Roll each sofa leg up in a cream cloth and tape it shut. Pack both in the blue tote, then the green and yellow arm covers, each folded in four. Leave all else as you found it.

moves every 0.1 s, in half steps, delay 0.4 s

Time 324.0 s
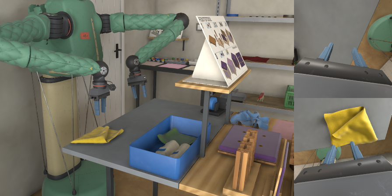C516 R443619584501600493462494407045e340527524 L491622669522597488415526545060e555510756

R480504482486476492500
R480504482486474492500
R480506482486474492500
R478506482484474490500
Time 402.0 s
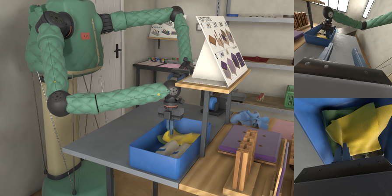C516 R529635563502600499588498453003e402595554 L539590658453515413412500547060e549497799

R502496498498500496515
R506494496496500492531
R508496496
R508500494498500496515
R508504496
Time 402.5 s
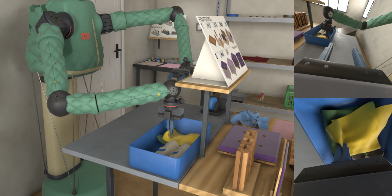C516 R529635563502600499588498453003e402595554 L539590658453515413412500547060e549497799

R506506496
R502508498
R500508498
hold
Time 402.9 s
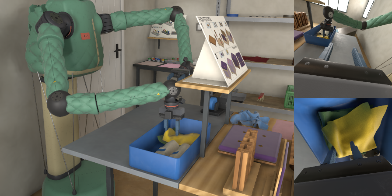C516 R531635561506600497588493453044e402595554 L539590658453515413412500547060e549497799

hold
hold
R498498500500500498493
R502498502
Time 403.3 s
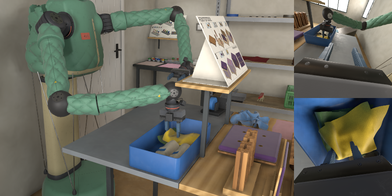C516 R532638561506600497588493453044e403596554 L539590658453515413412500547060e549497799

R504498504500500500490
R506496506498500500490
R508496504498500498490
R506496502500500498490
R504498500500500498490
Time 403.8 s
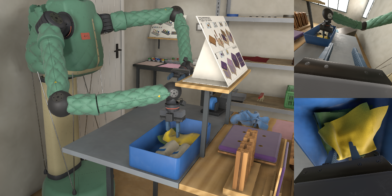C516 R533638561507600497588493453034e403596554 L539590658453515413412500547060e549497799

R502498500498500498493
hold
R500496500
R500496500502500500495
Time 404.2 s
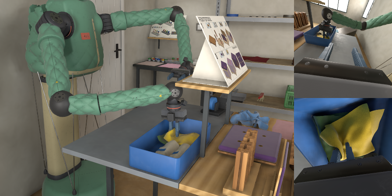C516 R534638562507600496588492453014e404596555 L539590658453515413412500547060e549497799

R498496500502500500495
hold
hold
hold
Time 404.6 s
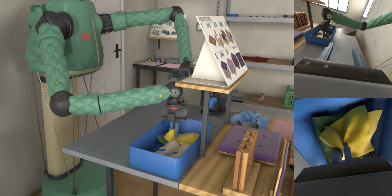C516 R535638562508600496588491453004e404596555 L539590658453515413412500547060e549497799

R498498500498500500490
hold
hold
hold
hold
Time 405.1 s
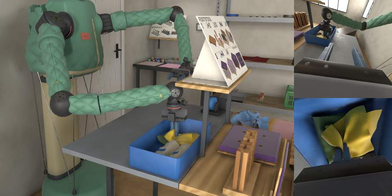C516 R535638562508600496588491453004e405596555 L539590658453515413412500547060e549497799

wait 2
R496490502500500496500
R496480502498500492500
R494470502496500492500
R494462502494500492500
R492454504496500494500
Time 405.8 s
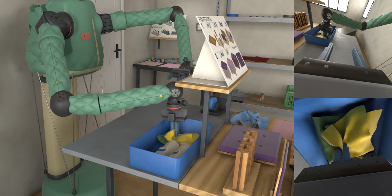C516 R535638562508600495588491453004e405596555 L539590658453515413412500547060e549497799

R490448504498500494500
R490448504
R490454504
R492462504
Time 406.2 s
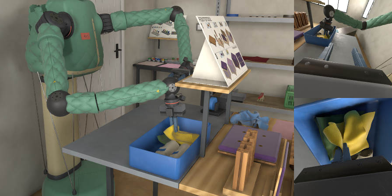C516 R534631562514599492587484454004e402595553 L539590658453515413412500547060e549497800

R494474504
R496486502
R498494500
hold
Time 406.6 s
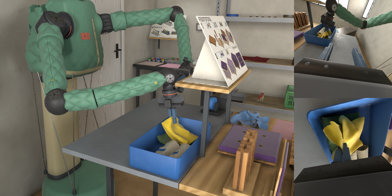C516 R532621563516598492587482454004e401592551 L539590658453515413412500547060e549497799

hold
hold
hold
hold
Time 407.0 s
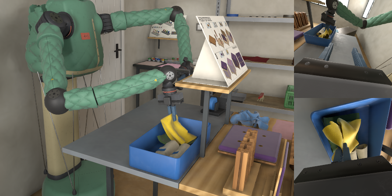C516 R532619563515598492587483454004e401592550 L539590658453515413412500547060e549497799

hold
hold
hold
R492490504498500498500
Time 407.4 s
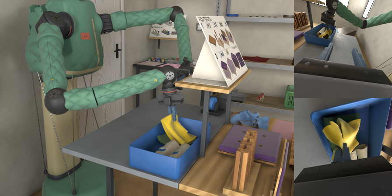C516 R532619563515598492587483454004e401592550 L539590658453515413412500547060e549497799

R486482508498500496500
R480468510498500496500
R478458512498500496500
R480450512
R482446510
R488446508
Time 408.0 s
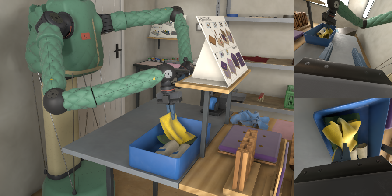C516 R530617564517598491587481454004e399591550 L539590658453515413412500547060e549497799

R490452508
R494464506
R496474502
hold
